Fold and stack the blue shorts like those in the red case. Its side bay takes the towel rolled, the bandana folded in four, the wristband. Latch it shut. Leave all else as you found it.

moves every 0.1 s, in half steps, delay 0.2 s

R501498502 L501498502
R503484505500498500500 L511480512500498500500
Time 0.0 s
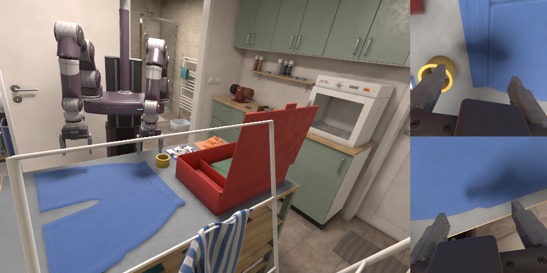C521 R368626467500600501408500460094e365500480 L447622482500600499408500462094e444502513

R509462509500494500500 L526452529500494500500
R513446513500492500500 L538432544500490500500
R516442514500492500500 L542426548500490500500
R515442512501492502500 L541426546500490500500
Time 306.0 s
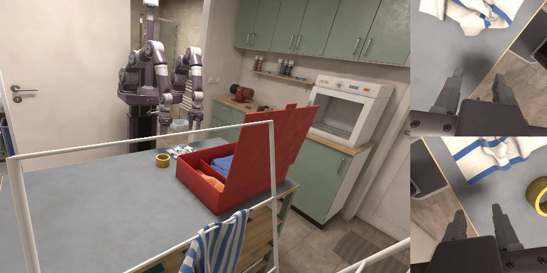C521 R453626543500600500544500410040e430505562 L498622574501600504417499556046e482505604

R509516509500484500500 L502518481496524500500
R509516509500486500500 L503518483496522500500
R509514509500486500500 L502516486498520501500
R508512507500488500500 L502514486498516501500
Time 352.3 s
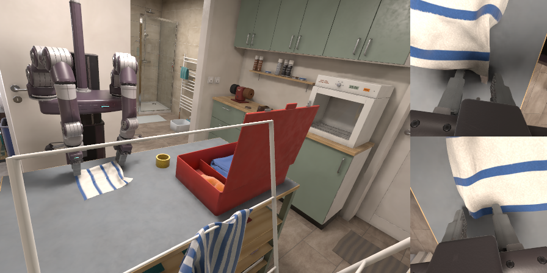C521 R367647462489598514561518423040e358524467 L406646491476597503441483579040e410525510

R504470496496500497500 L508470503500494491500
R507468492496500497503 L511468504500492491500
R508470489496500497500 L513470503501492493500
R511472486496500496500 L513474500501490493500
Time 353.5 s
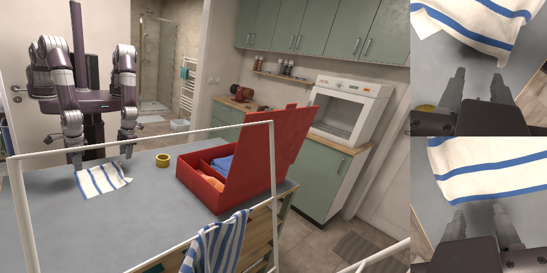C521 R377633450495600506564508423043e355514469 L417633485491600502420492560040e408514513

R533492463494498496500 L526494467503480492500
R531496464496496497500 L522496469501480493500
R532500466496496497500 L519498470499478494500
R529502470496498497500 L518500473498478496500
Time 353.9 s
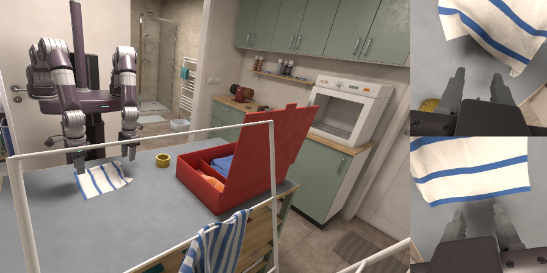C521 R384631441497600503566504425043e356516467 L423632478496600502412495547040e409515511

R530504471496498497500 L516502474499480498500
R529506472496496497500 L516504474499480498500
R529506472 L514506475499482498500
R527508473498498496500 L513506478498482496500
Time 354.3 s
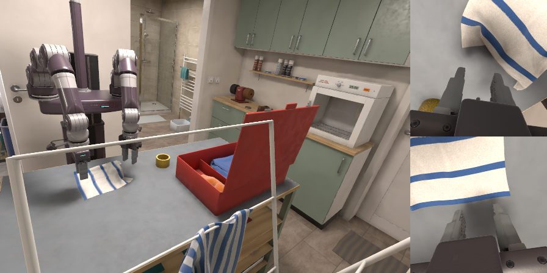C521 R391632434499600501567502426043e358521465 L426632471498600501405498532040e410518509

R523510475498498496500 L513506478498484496500
R521508478496498497500 L512508479499484498500
R520508481496498497500 L508508480499486498500
R519508484 L507506483499488498500
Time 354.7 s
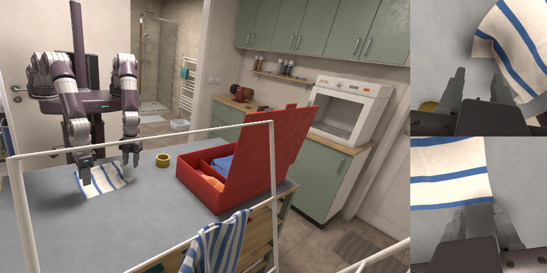C521 R396635428500600500569500427043e359528463 L430634466499600500402499519040e410523507

R511506490 L504502491
hold
R498498501
hold
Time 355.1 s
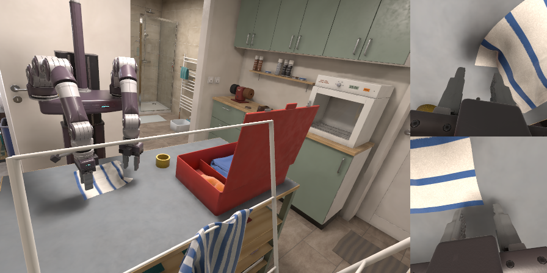C521 R399637425501600499569499428043e361533462 L431635463500600500401500512040e411526506

hold
hold
R496504502 L496506502500498500500
R495510503501498502497 L495512503
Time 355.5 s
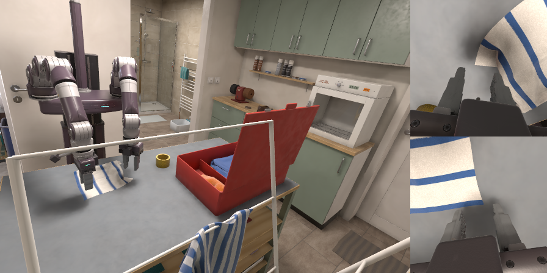C521 R399636425501600499569498428043e361533462 L431635463500600500401500513040e411526506

R493516504 L494516501499496503500
R492518502503500501500 L494520501499496503500
R490522503504500503500 L494524501499496503500
R491524504502500504500 L494526501
